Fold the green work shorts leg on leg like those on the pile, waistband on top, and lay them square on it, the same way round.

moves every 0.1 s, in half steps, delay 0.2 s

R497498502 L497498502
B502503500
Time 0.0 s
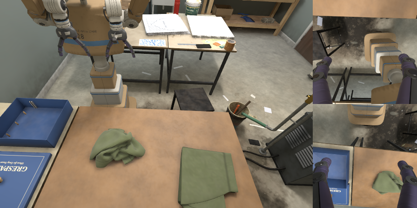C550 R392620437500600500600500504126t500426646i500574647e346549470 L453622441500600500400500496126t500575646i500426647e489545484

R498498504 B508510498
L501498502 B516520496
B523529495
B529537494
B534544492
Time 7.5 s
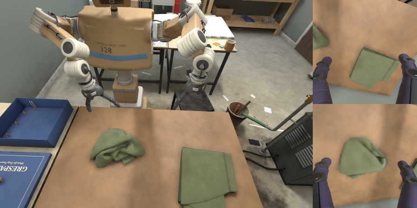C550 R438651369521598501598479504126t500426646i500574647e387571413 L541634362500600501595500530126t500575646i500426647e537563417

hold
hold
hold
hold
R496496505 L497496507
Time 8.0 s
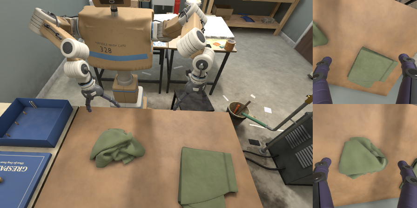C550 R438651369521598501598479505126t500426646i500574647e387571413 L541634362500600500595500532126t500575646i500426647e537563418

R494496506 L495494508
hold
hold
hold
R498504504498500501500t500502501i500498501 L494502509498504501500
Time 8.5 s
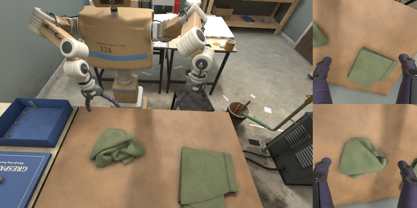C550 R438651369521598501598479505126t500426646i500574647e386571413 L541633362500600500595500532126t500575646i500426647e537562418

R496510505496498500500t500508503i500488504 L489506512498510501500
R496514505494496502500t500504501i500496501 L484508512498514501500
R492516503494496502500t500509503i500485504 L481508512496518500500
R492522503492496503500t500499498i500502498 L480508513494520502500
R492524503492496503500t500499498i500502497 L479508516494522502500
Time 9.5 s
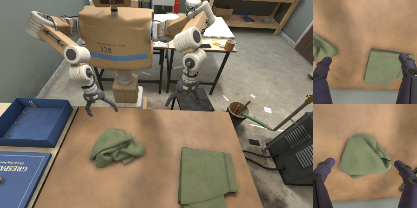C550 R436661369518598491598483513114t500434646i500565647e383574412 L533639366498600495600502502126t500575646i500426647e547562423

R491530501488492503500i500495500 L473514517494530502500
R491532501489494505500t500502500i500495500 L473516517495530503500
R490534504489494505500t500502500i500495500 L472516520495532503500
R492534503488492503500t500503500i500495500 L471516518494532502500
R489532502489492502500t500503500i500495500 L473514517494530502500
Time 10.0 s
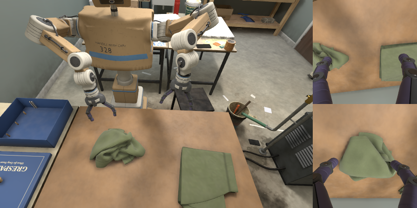C550 R434670368516597483597488521101t500440646i500558647e382577410 L527644370494599491597503475126t500575646i500426647e553563426

R489530502489494502500t500503500i500495500 L473516517494530502500e514520496
R492530503488494503500t500508500i500495500 L475514516494528502500e515526493
R492530503488494503500t500503501i500493501 L475514516497528502500
R492528503490494504500t500511501i500481500 L476512515497526502500
R492524503492494503500t500501500i500496500 L476512515496524500500
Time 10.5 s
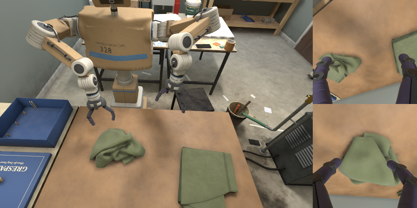C550 R432679368514595474596493528087t500447646i500551647e381581409 L520648374490599487586502449126t500575646i500426647e557567427

R492524503492494503500t500506499i500499499 L478512514494524502500
R494520502491496501500t500502499i500495499e496526493 L482510513495522503500
R495520503492496503500t500509499i500481497e496528493 L484508512497520502500
R494516502494496502500t500502500i500499500e497522495 L485506510498516501500
R494512502494496502500t500502500i500503501e495520496 L486504509497512499500
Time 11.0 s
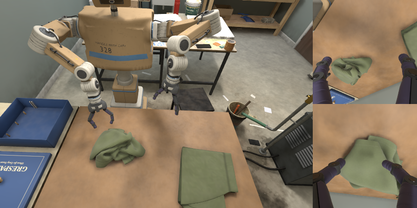C550 R431686368514594467594498533068t500454646i500539646e381586407 L515652377486598486573501431126t500575646i500426647e559569427

Rt500501500i500510501 L490502506
R498500504 L496498505500502500500
Rt500501500i500503500
hold
hold
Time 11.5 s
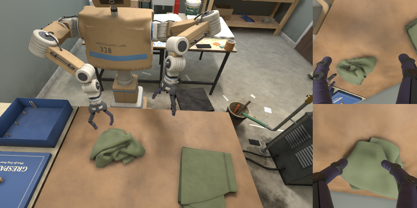C550 R430689368513593465594500535065t500458646i500540646e380590407 L513653378485598486568500426126t500575646i500426647e559570427

hold
R498498501
L498496501
R498496501
hold
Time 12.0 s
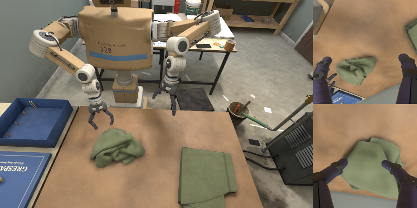C550 R431689368513593465594500535066t500459646i500541646e380590407 L513654378485598486568500426126t500575646i500426647e559570427

hold
hold
R500510500t500499500i500501500
R501522497t500498500i500502500e502528496
R502532496e504540495
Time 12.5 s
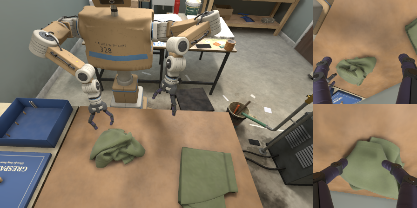C550 R431689367513593465594500535066t500459646i500541646e380590407 L513653378485598486568500426126t500575646i500426647e559570427

R504538495t500498500i500502500e508548495
R506540494i500502500
R504538495t500498500i500502500
R502534496i500502500
R502526496
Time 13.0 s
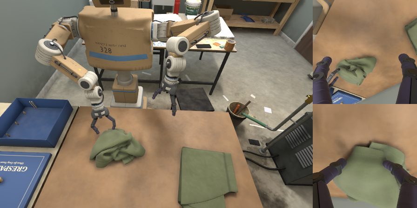C550 R432700365513593465594500535071t500456646i500544646e382601406 L513653377485598486568500426126t500575646i500426647e559570427

R501514497
hold
hold
Rt500506500i500494500
Rt500512500i500488500
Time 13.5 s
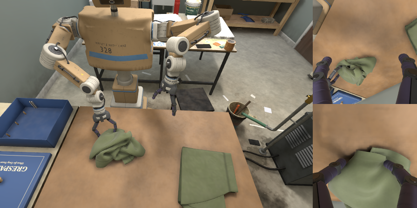C550 R433704364513593465594500535073t500455646i500545646e383604406 L513653378485598486568500426126t500575646i500426647e559570427

Rt500512500i500488500
R498498504t500511500i500488500
Rt500510498i500485497
Rt500521494i500469490
Rt500529489i500460482
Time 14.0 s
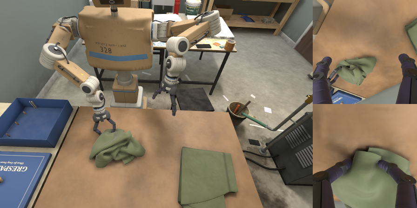C550 R433704365513593465594500535045t500469646i500531647e383604406 L513653378485598486568500426126t500575646i500426647e559570427

Rt500525491i500467485
Rt500518494i500479491
Rt500517493i500480491
Rt500518492i500478489
Rt500519490i500476487
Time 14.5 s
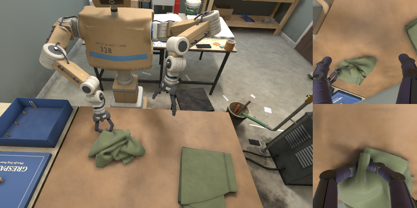C550 R433704365513593465594500535000t500489642i500506640e383604406 L513653378485598486568500426126t500575646i500426647e559570427

Rt500520490
Ri500475486
hold
R498494501t500521489
R494474502497500499500i500474485
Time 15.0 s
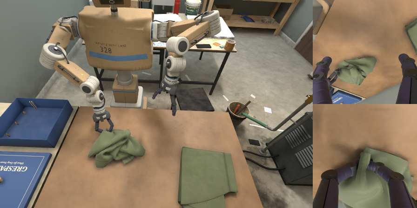C550 R433704365513593465594500535000t500489643i500506641e383604406 L513653378485598486568500426126t500575646i500426647e559570427

R490450504494500499500
R487440506493500497500t500522488
R487436506493500497500
R487438506493500497500i500473484
R490438504493500497500
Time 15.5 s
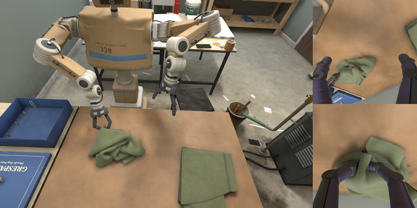C550 R431694365515591461594500535000t500489644i500506642e379598406 L513653378485598486568500426126t500575646i500426647e559570427

R488440503493500497500
R485436502493500497500t500523488
R481432503492498498500
R475428502491496496500
R469424500490496495500t500523487i500472483
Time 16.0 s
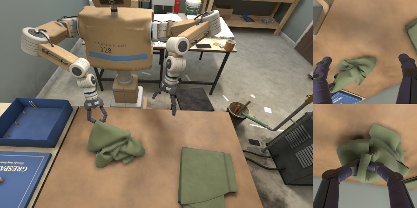C550 R428678365517588456594500535000t500489644i500506642e372588407 L513653378485598486568500426126t500575646i500426647e559570427

R469426500490496495500e453458520
R472426501491496496500e460456523
R472424501491496496500e455460526
R472424501490494495500e453464530
R469422500490494495500
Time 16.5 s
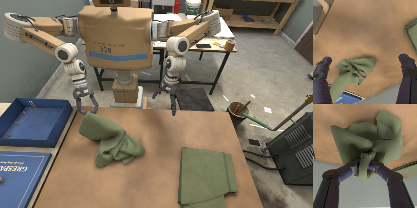C550 R421659365522583448592499539000t500489644i500506642e360576412 L513653378485598486568500426126t500575646i500426647e559570427

R469424500490496495500
R469424500490496495500
R471424499488496496500
R472426501488496496500
R471424499490496495500
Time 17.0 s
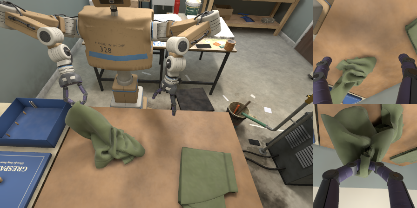C550 R413637364529575441590499543000t500489644i500506642e344566423 L513653378485598486568500426126t500575646i500426647e559570427

R474430500491496496500e464484537
R482454502e482488523
R495482503497498499500e494496506
hold
hold
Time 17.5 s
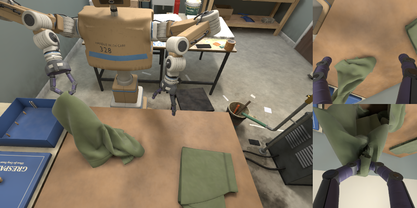C550 R408624363532571437589500546000t500489644i500506642e337563430 L513653378485598486568500426126t500575646i500426647e559570427

hold
R498496504
hold
hold
hold
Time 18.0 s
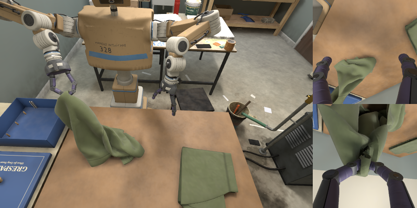C550 R408624363533570437589500546000t500489644i500506642e337562430 L513653378485598486568500426126t500575646i500426647e559570427

hold
hold
hold
hold
hold
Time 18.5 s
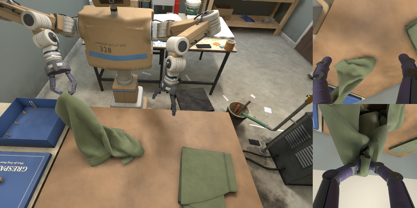C550 R408624363533570437589500546000t500489644i500506642e337562430 L513653378485598486568500426126t500575646i500426647e559570427

hold
hold
hold
hold
hold
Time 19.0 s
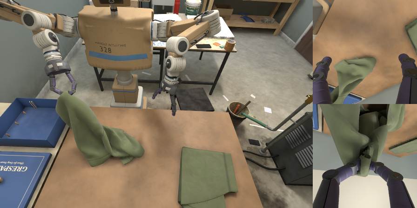C550 R408624363533570437589500546000t500489644i500506642e337562430 L513653378485598486568500426126t500575646i500426647e559570427

hold
hold
hold
hold
hold
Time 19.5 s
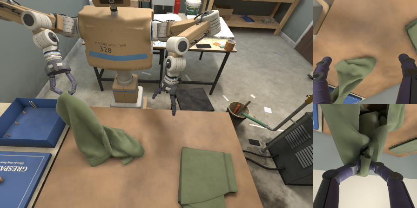C550 R408624363533570437589500546000t500489644i500506642e337562430 L513653378485598486568500426126t500575646i500426647e559570427

hold
hold
hold
L491502501498496501500t500498501i500504501
L483508499498490501500t500492503i500512504
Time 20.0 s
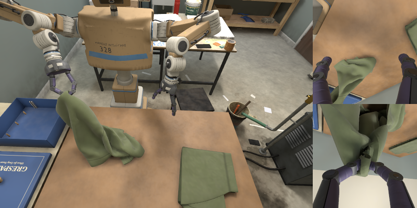C550 R408624363533570437589500546000t500489644i500506642e337562430 L513653378485598486568500426126t500575646i500426647e559570427

L477514498498484501500t500496501i500506502
L475516497498482501500t500488503i500518504
L472518497497480502500t500500498i500498497
L469518496498478504500t500501498i500496497
L467520497498474504500t500502497i500494496
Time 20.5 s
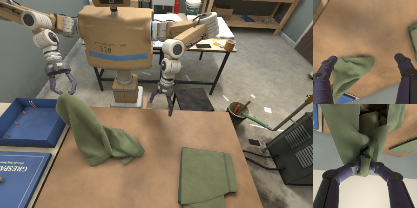C550 R408624363533570437589500546000t500489644i500506642e337562430 L508657376486598483576500435108t500565649i500440650e557571424

L465522496497474502500t500497500i500503500
L461524494497472502500t500485502i500521502
L459526495497470502500t500495500i500504500
L459528495496470505500t500495500i500505501
L456528495496470505500t500490500i500513500
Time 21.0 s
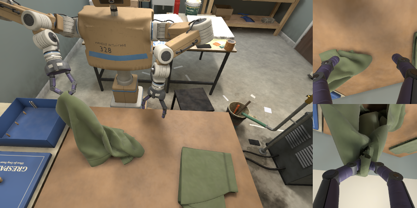C550 R408624363533570437589500546000t500489644i500506642e337562430 L499664374489597478589500455096t500558648i500446649e550574417

L455528493495468503500t500500499i500498498e446514470
L455528493497468502500t500498500i500506499
L456528495498468504500t500504498i500492498
L458528493496468505500t500501499i500497499
L458530493495468503500t500500499i500497499
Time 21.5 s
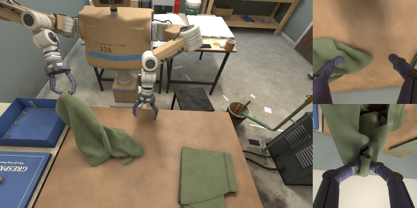C550 R408624363533570437589500546000t500489644i500506642e337562430 L487672372493596473598502482088t500555647i500450648e538578410

L458530493497468502500t500497500
L456528495497468502500t500493500i500507500
L458526493495470503500t500495500i500504500
L462524493495472503500t500492500i500513500
L465524494498472504500t500499500i500503500
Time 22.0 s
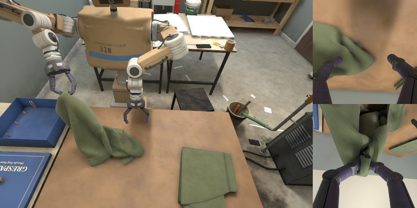C550 R408624363533570437589500546000t500489644i500506642e337562430 L476680369500595469599504511085t500551646i500450647e522585404

L468520494498476504500t500499500
L469520496497478502500t500501500i500505500
L472518497497478502500t500493500i500516499
L476516496497480502500t500496500i500502500
L479512497497484502500t500498500i500501500
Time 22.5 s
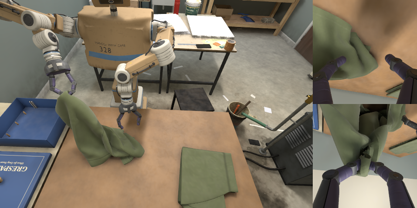C550 R408624363533570437589500546000t500489644i500506642e337562430 L467687367505594467594507534073t500547646i500458647e509593403

L485512498497488502500t500499500i500494500
L489520498498492501500e476516503
L492532495t500498500i500499500e475522502
L493542493t500498500
L492546491t500499500i500501500
